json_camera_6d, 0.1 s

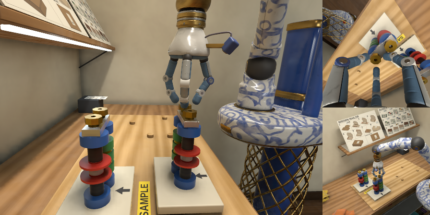R 55 -19 433, -4 97 24, -95 4 -32, 37, tips 0 -27 146, 24 13 146, -23 14 146. Base. Camera 300, 4 -97 -25
{"arm": {"position": [0.055, -0.019, 0.433], "rotation": [0.321, 0.245, -0.915, -0.946, 0.039, -0.322], "gripper": 0.037, "thumb": [0.000, -0.027, 0.146], "index": [0.024, 0.013, 0.146], "middle": [-0.023, 0.014, 0.146]}, "base": [0.000, 0.000, 0.000]}

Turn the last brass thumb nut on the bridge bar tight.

{"arm": {"position": [0.055, -0.019, 0.433], "rotation": [0.722, 0.199, -0.663, -0.691, 0.155, -0.706], "gripper": 0.038, "thumb": [0.000, -0.027, 0.146], "index": [0.024, 0.013, 0.146], "middle": [-0.022, 0.013, 0.146]}, "base": [0.000, 0.000, 0.000]}
